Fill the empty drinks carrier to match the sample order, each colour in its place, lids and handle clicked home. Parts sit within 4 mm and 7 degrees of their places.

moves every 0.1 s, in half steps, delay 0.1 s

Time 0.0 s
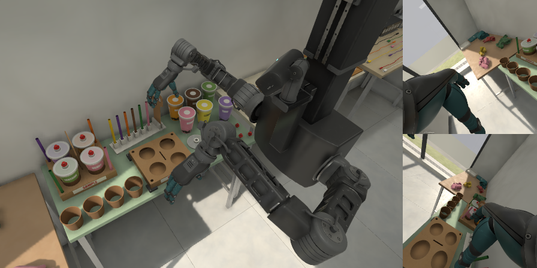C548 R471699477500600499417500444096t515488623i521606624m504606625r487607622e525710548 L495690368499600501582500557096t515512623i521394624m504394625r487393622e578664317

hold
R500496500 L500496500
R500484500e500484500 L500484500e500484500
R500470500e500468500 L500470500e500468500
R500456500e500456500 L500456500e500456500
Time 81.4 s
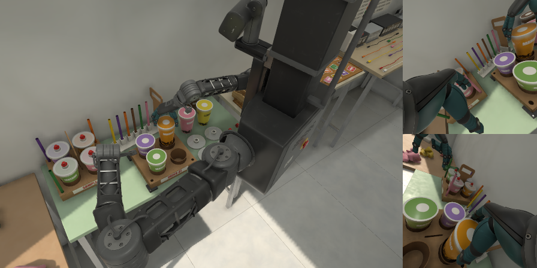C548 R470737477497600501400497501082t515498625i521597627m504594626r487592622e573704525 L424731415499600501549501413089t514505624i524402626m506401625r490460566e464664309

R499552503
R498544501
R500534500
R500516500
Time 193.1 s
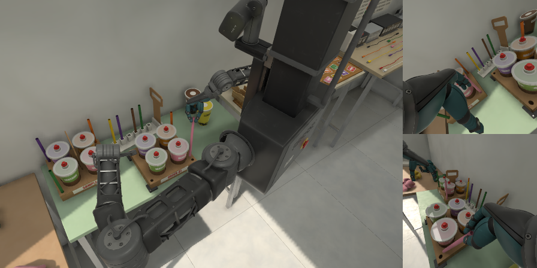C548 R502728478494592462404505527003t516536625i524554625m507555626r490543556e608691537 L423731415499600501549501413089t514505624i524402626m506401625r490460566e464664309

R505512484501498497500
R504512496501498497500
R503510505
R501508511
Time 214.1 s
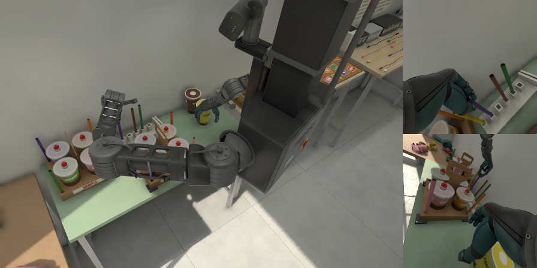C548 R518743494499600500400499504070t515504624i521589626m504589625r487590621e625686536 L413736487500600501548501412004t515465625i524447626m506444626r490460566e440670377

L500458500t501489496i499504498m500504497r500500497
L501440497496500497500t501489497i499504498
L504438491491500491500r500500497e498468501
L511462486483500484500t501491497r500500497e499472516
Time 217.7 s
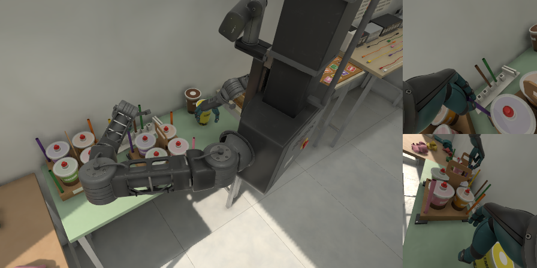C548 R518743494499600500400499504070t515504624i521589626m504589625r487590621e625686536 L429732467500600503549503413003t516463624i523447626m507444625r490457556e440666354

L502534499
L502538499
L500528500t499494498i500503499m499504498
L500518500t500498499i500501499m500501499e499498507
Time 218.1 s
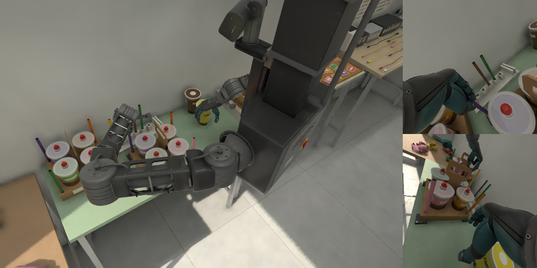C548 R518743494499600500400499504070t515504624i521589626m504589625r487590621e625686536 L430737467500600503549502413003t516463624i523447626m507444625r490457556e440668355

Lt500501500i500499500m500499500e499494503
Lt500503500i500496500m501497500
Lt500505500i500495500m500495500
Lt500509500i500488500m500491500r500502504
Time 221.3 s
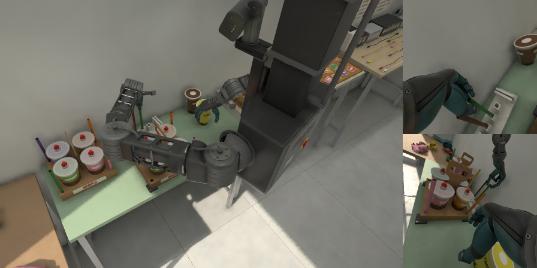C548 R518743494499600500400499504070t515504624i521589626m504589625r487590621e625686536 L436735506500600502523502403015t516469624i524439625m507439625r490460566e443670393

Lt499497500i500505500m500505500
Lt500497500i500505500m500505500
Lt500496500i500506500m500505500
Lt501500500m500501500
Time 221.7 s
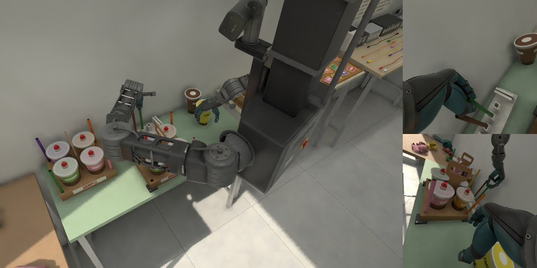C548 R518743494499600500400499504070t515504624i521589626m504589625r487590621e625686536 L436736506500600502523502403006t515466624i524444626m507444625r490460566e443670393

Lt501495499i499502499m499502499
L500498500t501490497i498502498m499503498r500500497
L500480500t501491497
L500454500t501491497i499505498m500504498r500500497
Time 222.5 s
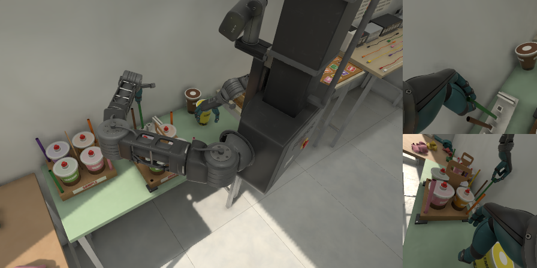C548 R518743494499600500400499504070t515504624i521589626m504589625r487590621e625686536 L436722506500600502524502403003t515464624i524446625m506446625r490460561e442664391

L488418432501506493500t501491497m500505498r500499497
L485436413504508489500t501489497i499506498
L483456399504510489500t501488496m499506497r500499498
L484468394503510487500i498507498r500499498e496498394
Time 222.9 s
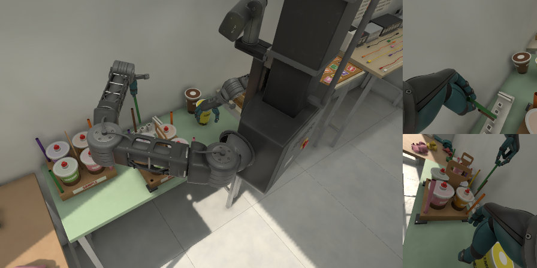C548 R518743494499600500400499504070t515504624i521589626m504589625r487590621e625686536 L434704493503600503521502402003t515464624i524446625m507446625r490459558e439658377

L490476391503508487500r500499499e503500391
L493474389503508487500e510502392
L500476388503510487500
L505476390503510487500
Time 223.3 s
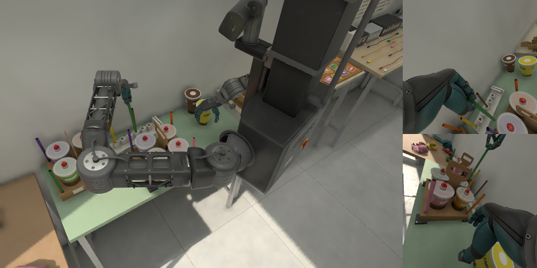C548 R518743494499600500400499504070t515504624i521589626m504589625r487590621e625686536 L432698471511599506515504401002t515464624i524446626m506446625r490458556e440658355

L510476392503508487500
L517476391503508487500
L521486391503510487500
L523502394504512485500
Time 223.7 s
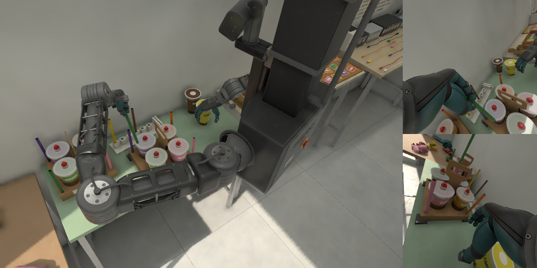C548 R518743494499600500400499504070t515504624i521589626m504589625r487590621e625686536 L435692446520598508508506401002t515463624i524446626m506446625r490458556e449660329

L520534407504512482500t500490497m500505498r500499499
L516566425504514482500
L511594454504512485500
L504606480504510487500
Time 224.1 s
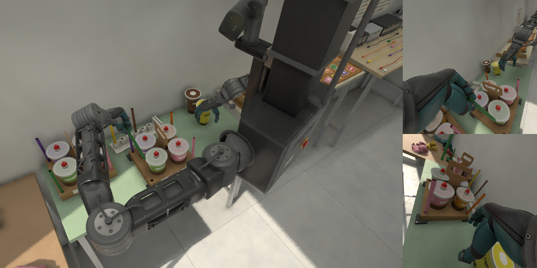C548 R518743494499600500400499504070t515504624i521589626m504589625r487590621e625686536 L440700428531595509500509400002t515464624i524446626m506446625r490457555e457662317

L499612494503510487500
L498608496504508489500
L499586498503506492500
L499560498502504495500
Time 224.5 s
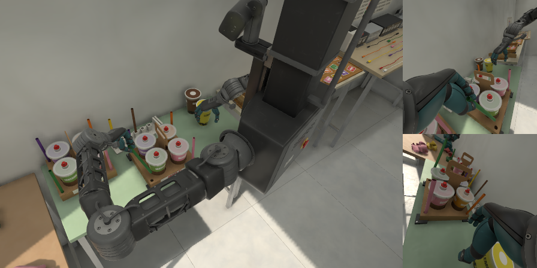C548 R518743494499600500400499504070t515504624i521589626m504589625r487590621e625686536 L440720427539592509495512401003t515464624i524446626m506446625r490457555e456665319

L498530501
hold
hold
L500500500
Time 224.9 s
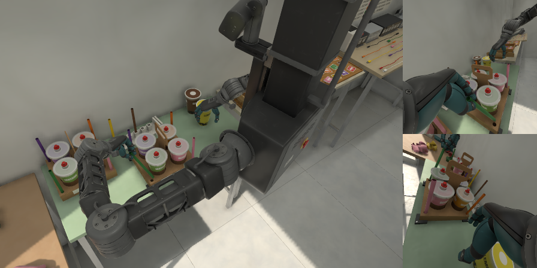C548 R518743494499600500400499504070t515504624i521589626m504589625r487590621e625686536 L440728427541591509493513401003t515464624i524446626m506446625r490457555e454667321

L500502500
L497512495498502496500
L494520492497502495500
L490520494
L489514496
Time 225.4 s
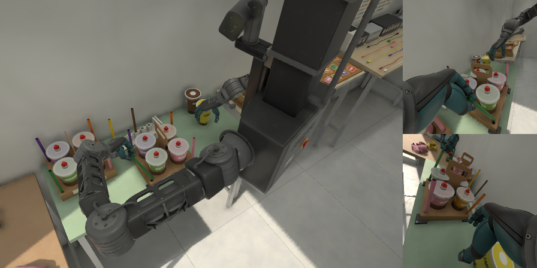C548 R518743494499600500400499504070t515504624i521589626m504589625r487590621e625686536 L439731426543590508493512401003t515464624i524446626m506446625r490457555e454668321

L489510496
L490508498
L496506502499500503500
L506504504498500505500t499489496
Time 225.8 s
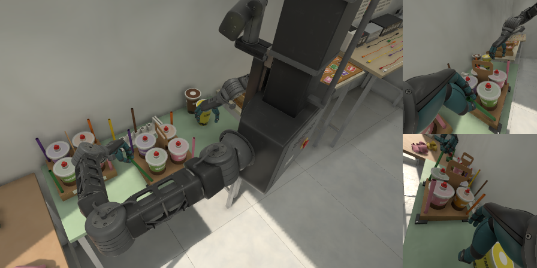C548 R518743494499600500400499504070t515504624i521589626m504589625r487590621e625686536 L437733425543590507493512401003t515464624i524446626m506446625r490457555e453669322

L524502504498500514500
L541498502498500523500
L553494503497500530500
L557494503497500530500
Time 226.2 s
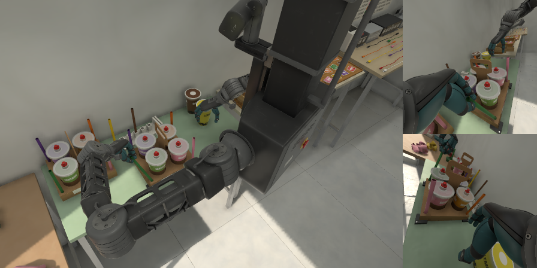C548 R518743494499600500400499504070t515504624i521589626m504589625r487590621e625686536 L441733426534594506492510401002t513464624i524447626m506446625r490457555e455667320

L560496503498500532500
L558494504498500532500
L548494503498500528500
L535494503498500519500
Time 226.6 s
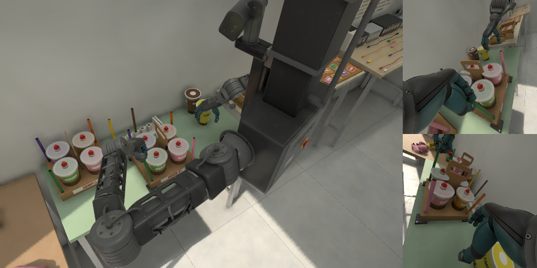C548 R518743494499600500400499504070t515504624i521589626m504589625r487590621e625686536 L452732426512599504490506401002t513464624i524447626m506446625r490457555e459665315

L519498502500500509500
Lt502489497
hold
L500500500500500500500
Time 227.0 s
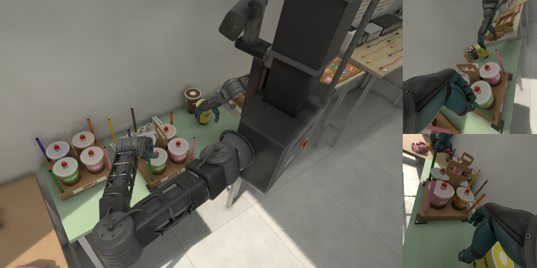C548 R518743494499600500400499504070t515504624i521589626m504589625r487590621e625686536 L457732427504600504490504401002t513464624i524447626m506446625r490457555e460665314

hold
hold
L500516500
L500532500
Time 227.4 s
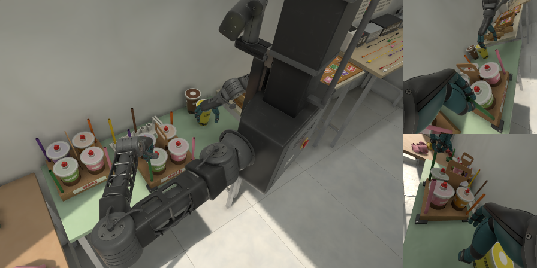C548 R518743494499600500400499504070t515504624i521589626m504589625r487590621e625686536 L457732427503600504490504401002t514464624i524447626m506446625r490457555e460665314

L500536500
L500530500t501492497i499505498m500504498
L499518498t500497499i500502499m500501499
Lt500501500i500499500m500499500
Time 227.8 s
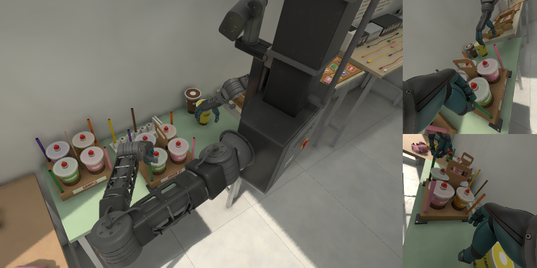C548 R518743494499600500400499504070t515504624i521589626m504589625r487590621e625686536 L457739427504600504490504401003t514464624i524447626m506446625r490457555e459666315

Lt500503500i500496500m500497500
Lt500505500i500495500m500495500
Lt501510500i499488500m500488500r500502504
Lt501506500i500490500m500491500r500501505
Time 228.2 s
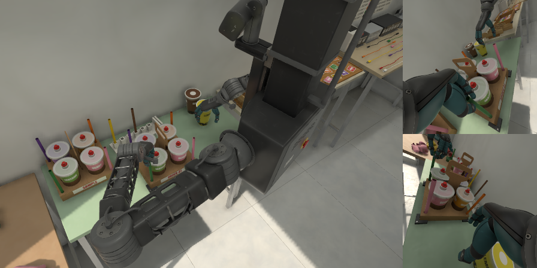C548 R518743494499600500400499504070t515504624i521589626m504589625r487590621e625686536 L457739427503600504490504401012t513469624i524442625m506441625r490457556e459666315

Lt501502500i500494500r500500506
Lr500501506
Lm501500500
L500496500r500501503
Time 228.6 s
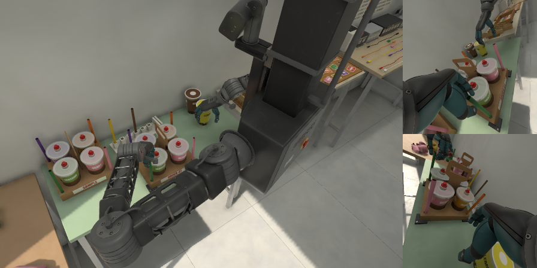C548 R518743494499600500400499504070t515504624i521589626m504589625r487590621e625686536 L457739427503600504490504401024t514473624i524434626m506434625r490459563e459666315

L500482500
L498464501t500506500i500494500m500494500r500500501
L495440498t500518500i500482500m500482500
L489428492498498501500t501522500i500478500m500478500
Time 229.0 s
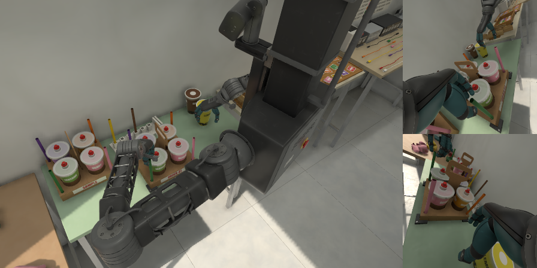C548 R518743494499600500400499504070t515504624i521589626m504589625r487590621e625686536 L457734427503600504490504401031t514476624i524430626m507430625r490459566e459665314

L466454472498492501500
L442492451499486503500t500508500
L426516439497482504500
L426520437496482502500
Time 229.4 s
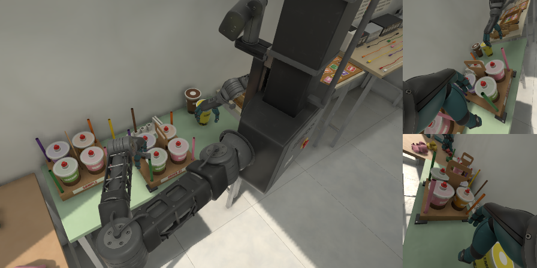C548 R518743494499600500400499504070t515504624i521589626m504589625r487590621e625686536 L448727420502600503497503400070t515496624i524411626m507411625r490459566e464662309

L427518440496484502500
L432518445496484502500
L446514455497488504500
L462510470499492503500
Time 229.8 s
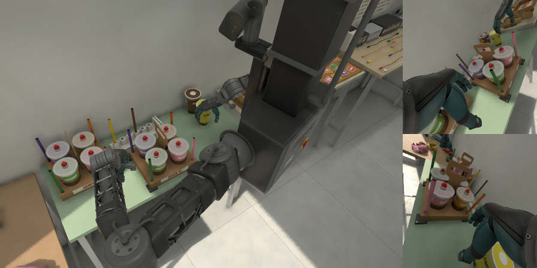C548 R518743494499600500400499504070t515504624i521589626m504589625r487590621e625686536 L434731407500600501509501400070t515496624i524411626m507411625r490459566e470660304

L481504485
hold
L500500500
hold
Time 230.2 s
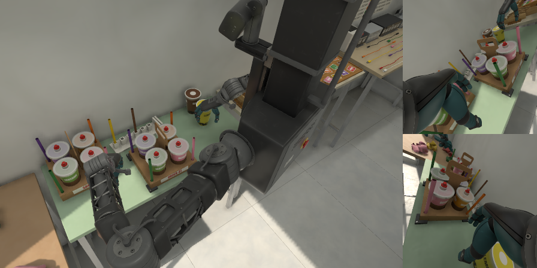C548 R518743494499600500400499504070t515504624i521589626m504589625r487590621e625686536 L430731404499600501511501401070t515496624i524411626m507411625r490459566e471659303

hold
hold
hold
hold
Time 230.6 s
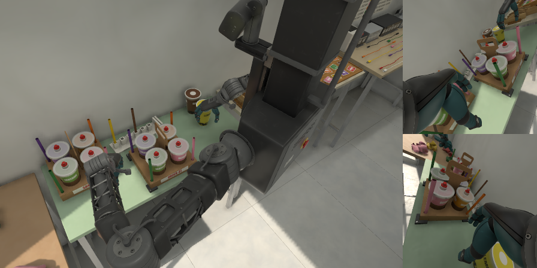C548 R518743494499600500400499504070t515504624i521589626m504589625r487590621e625686536 L430731405499600501511501401070t515496624i524411626m507411625r490459566e471659303

hold
hold
hold
hold
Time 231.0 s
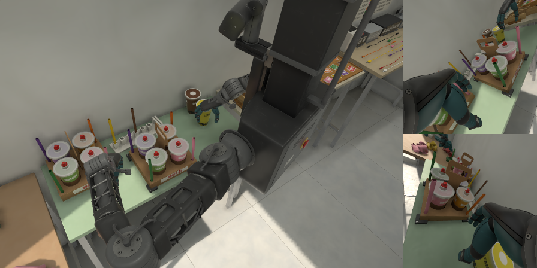C548 R518743494499600500400499504070t515504624i521589626m504589625r487590621e625686536 L430731405499600501511501401070t515496624i524411626m507411625r490459566e471659303

done
